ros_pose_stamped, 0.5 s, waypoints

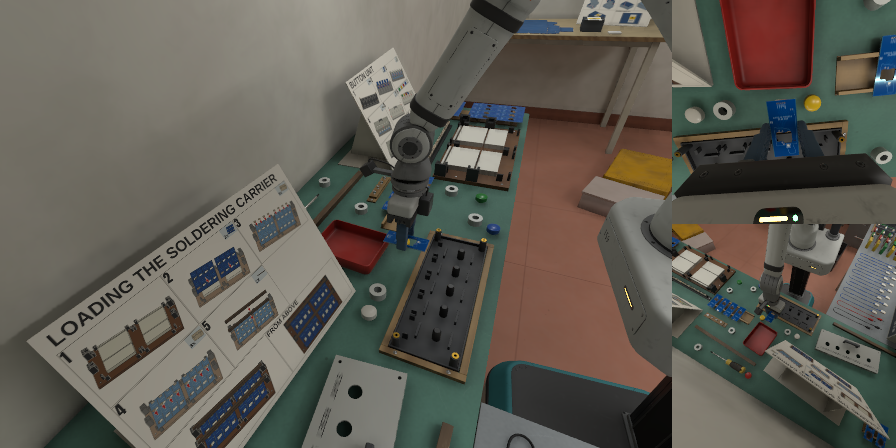R 537 23 874, 0 -1 -100, -13 -99 1, 38. Base. Camera 451 613 1370, 30 -73 -61, -94 -33 -6
pose: {position: {x: 0.5371, y: 0.0235, z: 0.8743}, orientation: {x: 0.998, y: -0.063, z: 0.002, w: 0.003}}
gripper: {position: 0.0379}
base: {forward: 0.0000, left: 0.0000, turn_left: 0.000}

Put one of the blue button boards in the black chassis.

pose: {position: {x: 0.4693, y: 0.1863, z: 0.8731}, orientation: {x: 0.998, y: -0.063, z: 0.001, w: 0.000}}
gripper: {position: 0.0312}
